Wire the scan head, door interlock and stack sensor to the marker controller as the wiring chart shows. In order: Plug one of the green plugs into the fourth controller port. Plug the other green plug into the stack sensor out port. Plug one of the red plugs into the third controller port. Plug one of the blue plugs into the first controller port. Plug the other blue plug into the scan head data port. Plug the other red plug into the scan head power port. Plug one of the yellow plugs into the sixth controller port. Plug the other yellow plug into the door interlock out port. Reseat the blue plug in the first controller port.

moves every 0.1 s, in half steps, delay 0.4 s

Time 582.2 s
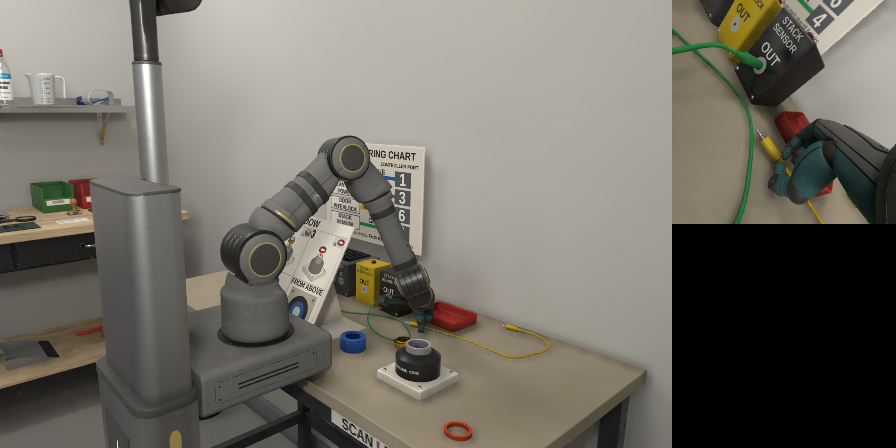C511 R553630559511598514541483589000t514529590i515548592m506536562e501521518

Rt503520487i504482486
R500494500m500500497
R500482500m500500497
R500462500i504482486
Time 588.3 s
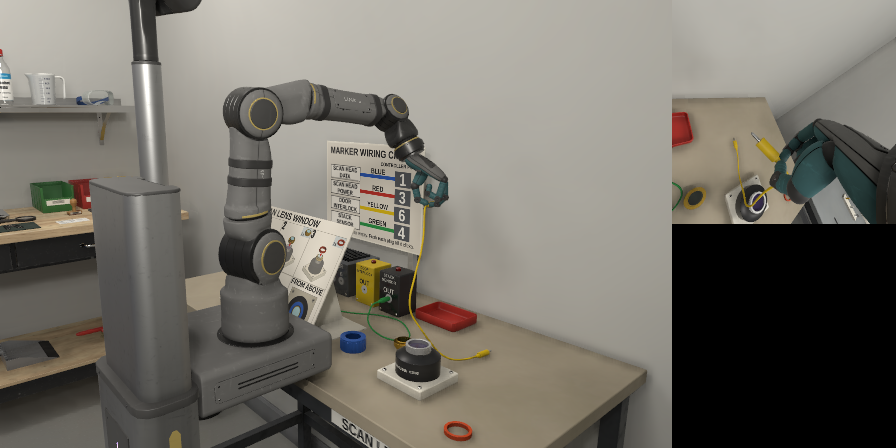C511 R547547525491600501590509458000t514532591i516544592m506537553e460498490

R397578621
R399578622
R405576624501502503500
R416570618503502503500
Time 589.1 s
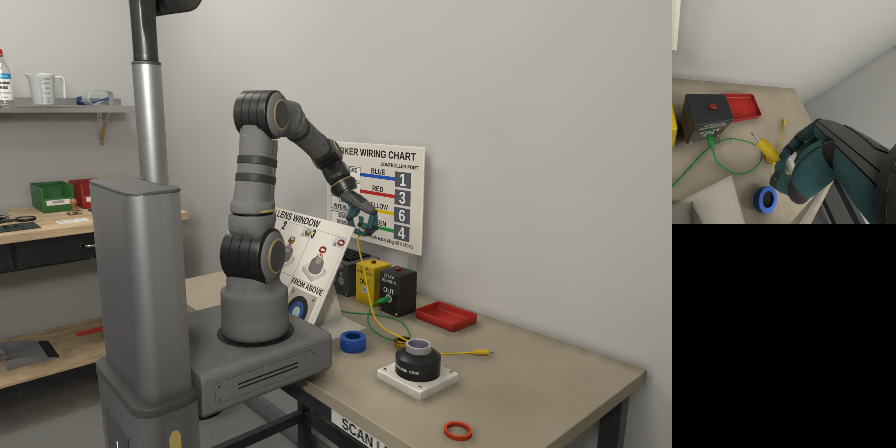C511 R511573566491600500590508457000t514532591i516544592m506537553e463499505

R489516530503502503500
R495508515
hold
hold
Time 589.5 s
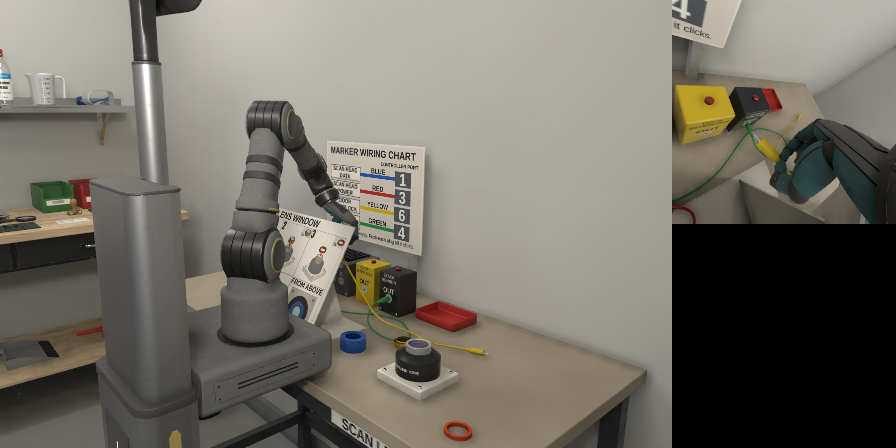C511 R502582580489599501589510456000t514532591i516544592m506537553e466503519

hold
hold
hold
hold
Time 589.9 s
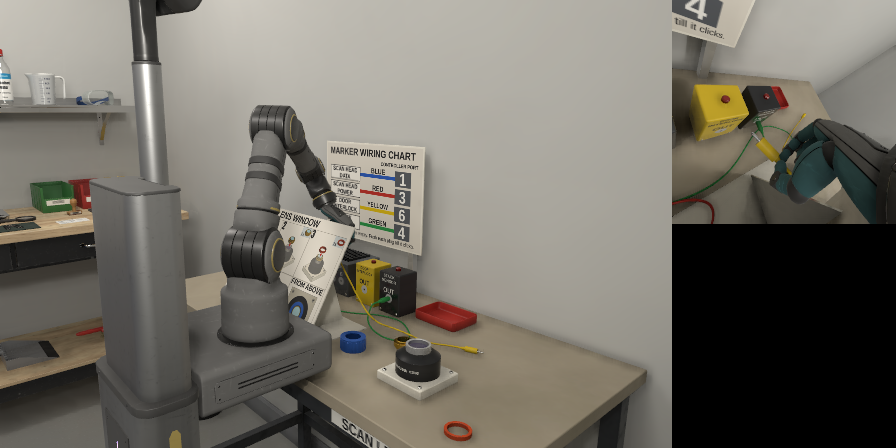C511 R500584585487599502588512455000t514532591i516544592m506537553e466505522

hold
R502498496
hold
hold
R503498499
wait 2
R493514521501504503500
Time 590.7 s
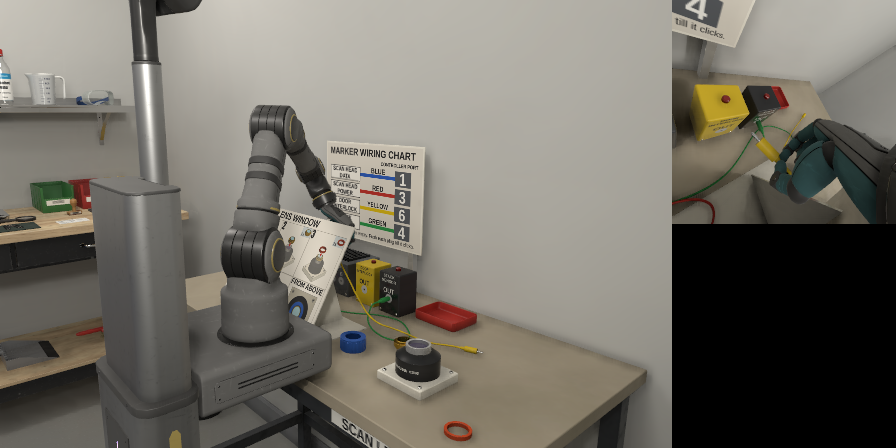C511 R500584585487599503588513455000t514532591i516544592m506537553e466505522

R485532544504508506500
R475564568508516512500
R472592579513526516500
R469614581518536523500
R468624578521542527500
R469618572527546527500
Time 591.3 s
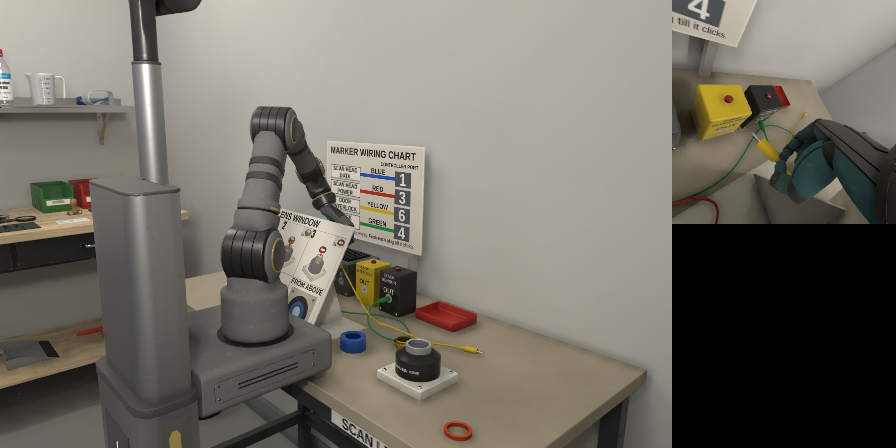C511 R499586588486599503587514453000t514532591i516544592m506537553e467506525

R471604562528544525500
R478582545523534518500
R488564528516522513500
R496544514
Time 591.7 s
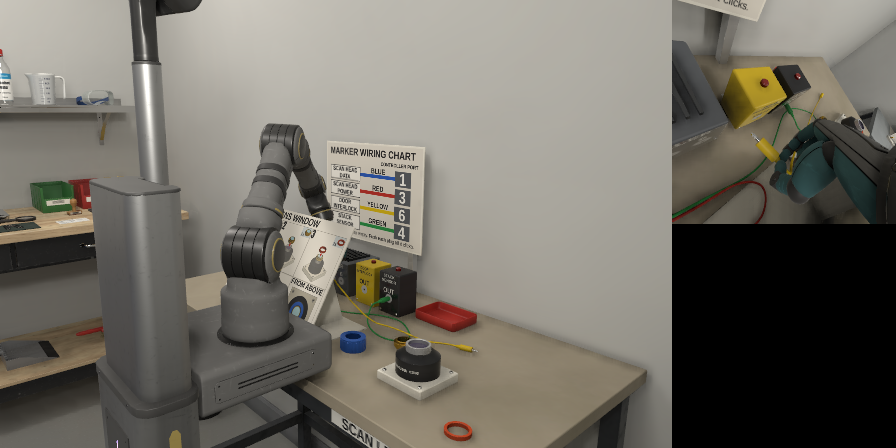C511 R494602601477596513577526442000t514532591i516544592m506537553e470516537

R499530506505506504500
hold
R500506500502502501500
hold
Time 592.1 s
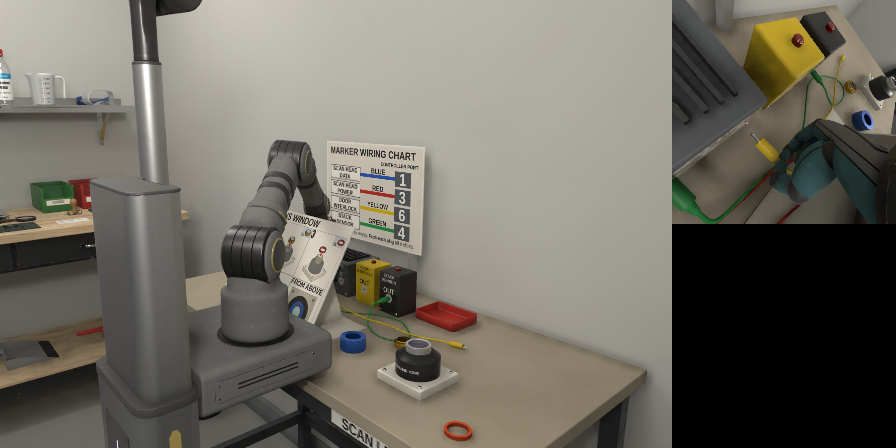C511 R489616610471591530560541432000t514532591i516544592m506537553e473524544

hold
hold
R507498503503500497500
R510496507505502493500
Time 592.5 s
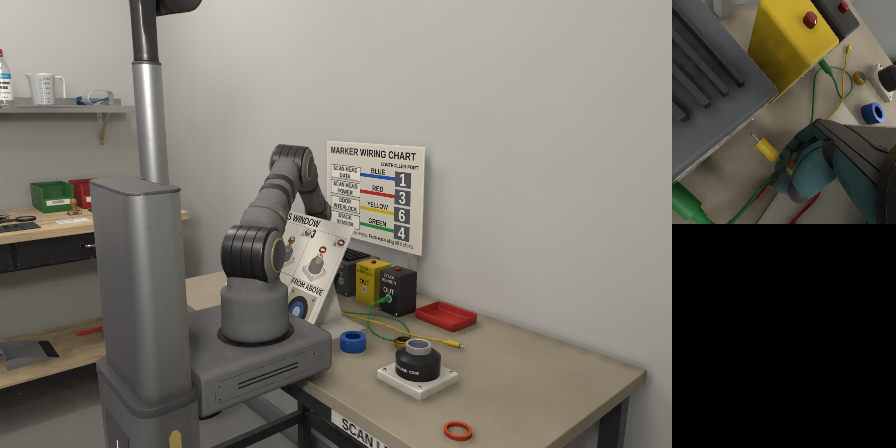C511 R489620611470590532558544431000t514532591i516544592m506537553e473526545

R510496507505502493500
R507496503504502495500
hold
hold
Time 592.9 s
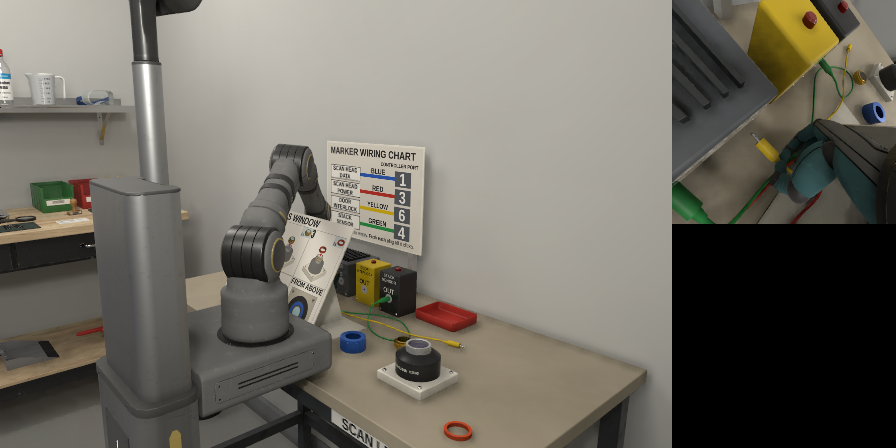C511 R489620611471590533558544431000t514532591i516544592m506537553e473526545

hold
hold
R503500499501500498500
R504500502
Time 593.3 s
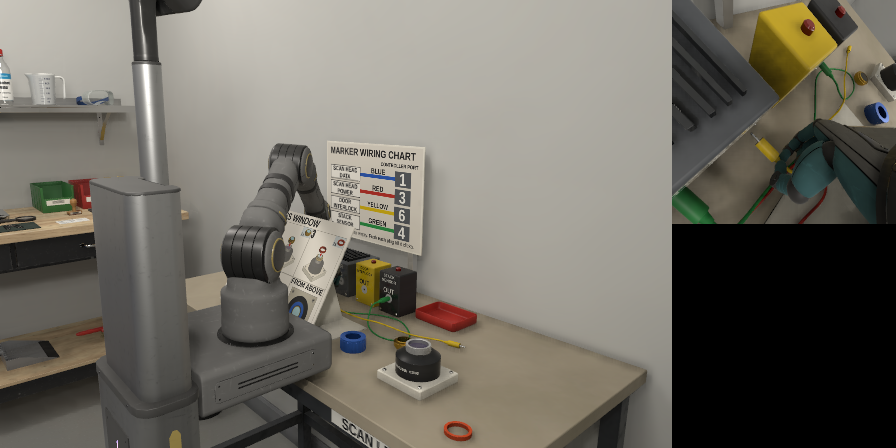C511 R491620612474590536558544432000t514532591i516544592m506537553e473526545

R506500502
R508500506
R512500507
R514500508
R514500508
R512500507
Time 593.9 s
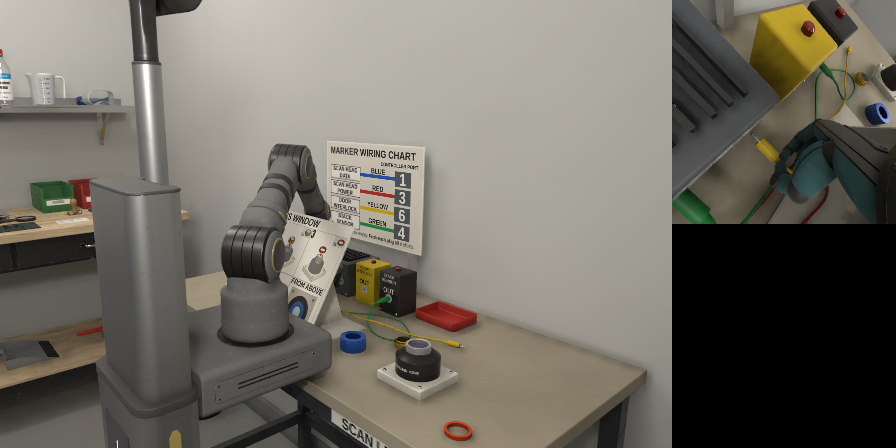C511 R491620612474590536559544432000t514532591i516544592m506537553e472526545

hold
hold
hold
hold
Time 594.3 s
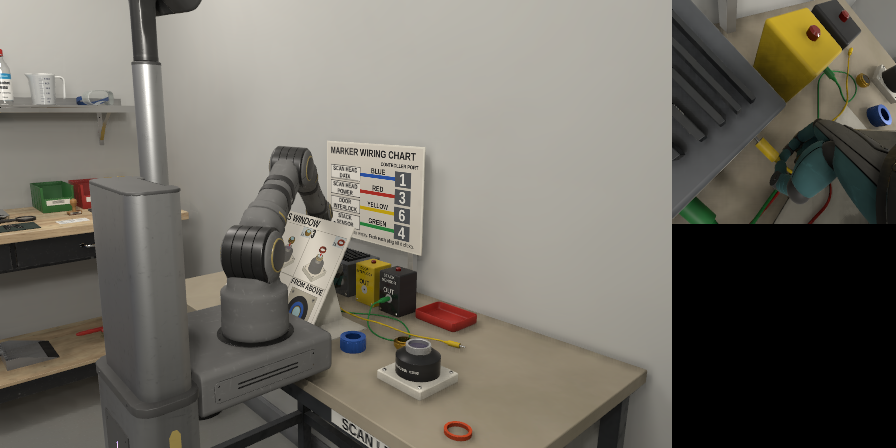C511 R492620613474590536559544432000t514532591i516544592m506537553e473527546

R507498503
R510498507
R514498508
R517498512
R520498513
hold
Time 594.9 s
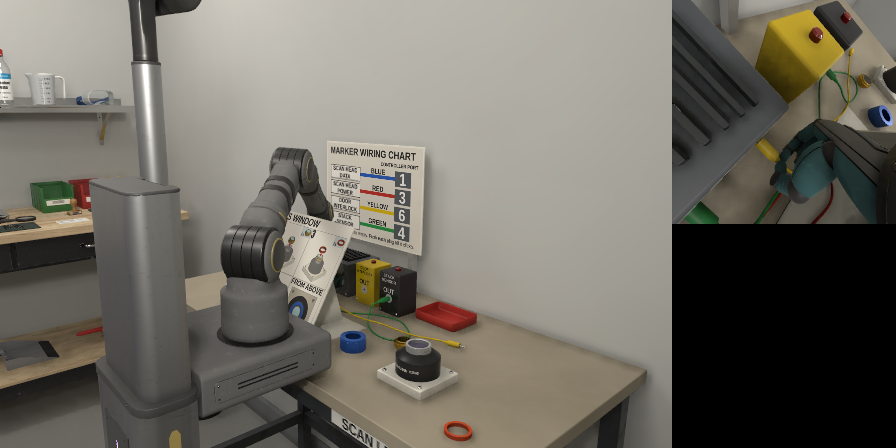C511 R493620614475590536559544432000t514532591i516544592m506537553e473528546

R516498509
R511498505
R507498503
R503498499
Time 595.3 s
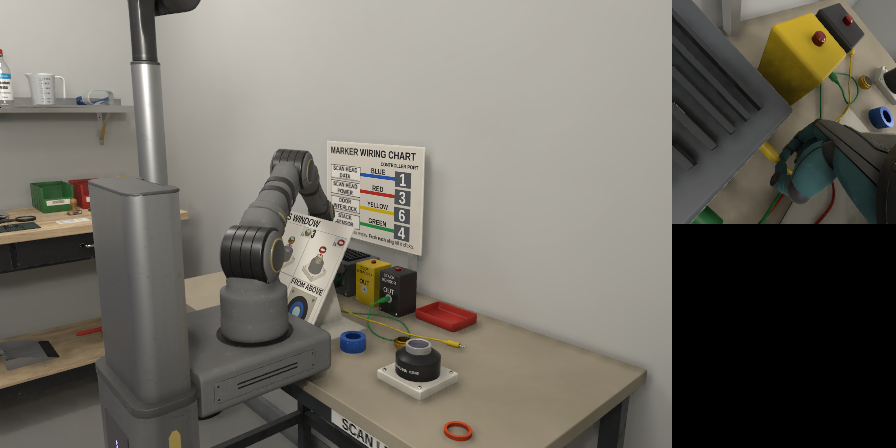C511 R494620615474590536559544432000t514532591i516544592m506537553e474529547

R500498496
hold
R500498496
hold
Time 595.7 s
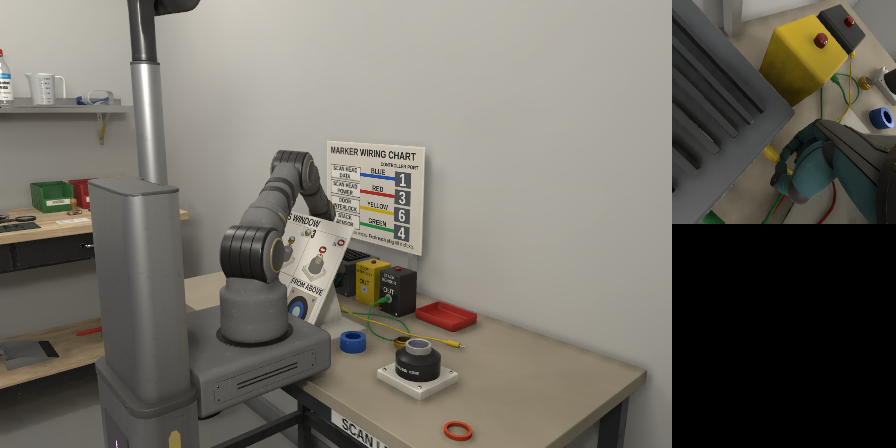C511 R494620615474590536559544432000t514532591i516544592m506537553e474530547

hold
Rm500501499
Rt504517489i504485488m500500501
Rt502506496i501496495m500500502
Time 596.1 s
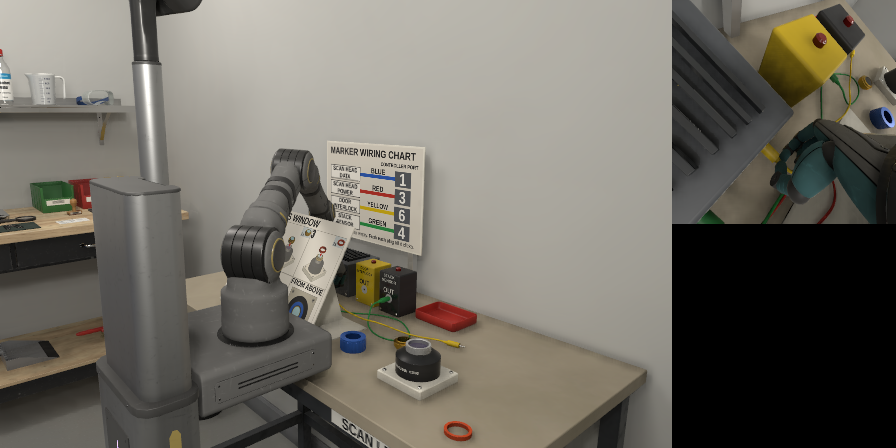C511 R494620615475590536559544432000t514532591i516544592m506537553e474529547

Rt501496499i499507499m500498507
Rt501494500i499509500m499499507
Rt500493500i499509500
Rt500495501i499505501m500500504
Rt500498500m500500502
hold
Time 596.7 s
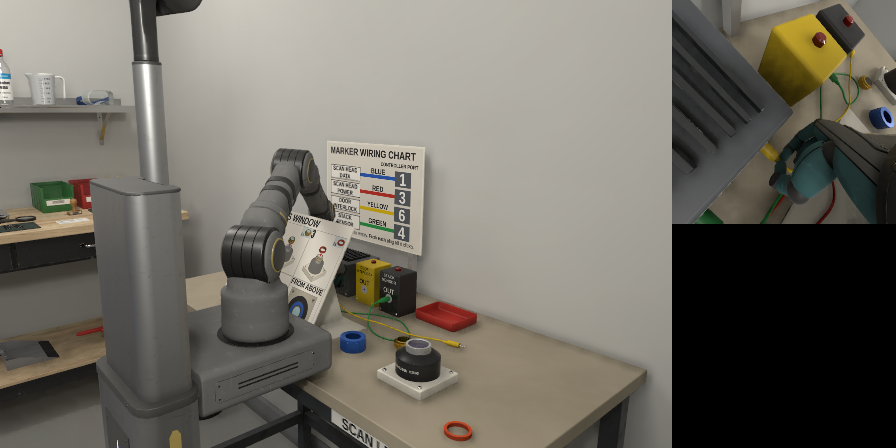C511 R494620615474590536559544432000t515531590i516545591m506537555e474529547

R504482495t500501500i500499500
R509464489
R510444487
R508436486500502500500
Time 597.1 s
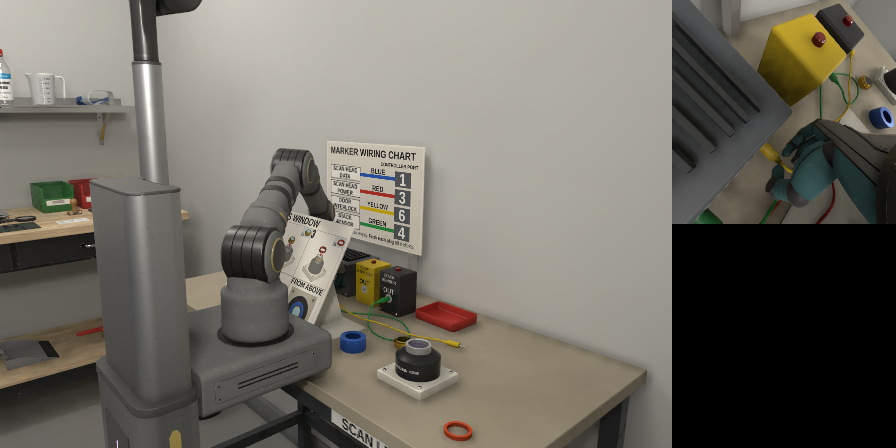C511 R494620614475590536559544432008t515525590i515554592m505536562e474529546

R505448489
R503468493
hold
hold
